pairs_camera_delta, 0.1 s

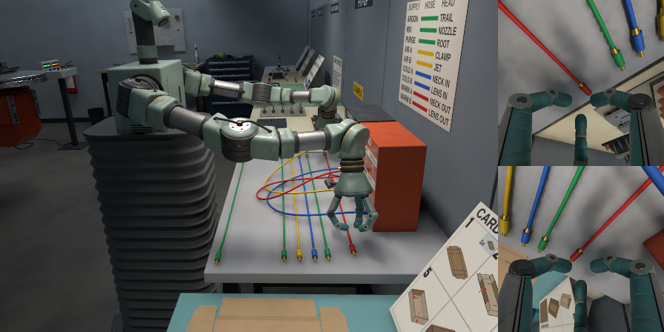R 271 163 963, 6 100 5, 100 -6 0, 31, tips 0 -23 133, 20 11 132, -20 12 133. L 336 -88 1625, 11 78 61, -98 -3 21, 31, tips 0 23 133, 20 -11 132, -20 -12 133. Camera 553, -5 -94 -35

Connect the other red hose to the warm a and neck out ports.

R: position x=+1 y=+38 z=+8 rotation rx=-0.1 ry=+1.1 rz=+0.1 grip=+1 thumb thumb_x=+0 thumb_y=+0 thumb_z=+0 index index_x=+1 index_y=+1 index_z=+0 middle middle_x=+0 middle_y=+0 middle_z=+0 | L: position x=+2 y=+33 z=+18 rotation rx=-0.2 ry=-0.8 rz=-0.7 grip=-1 thumb thumb_x=+0 thumb_y=+0 thumb_z=+0 index index_x=+0 index_y=-1 index_z=+0 middle middle_x=+0 middle_y=+0 middle_z=+0
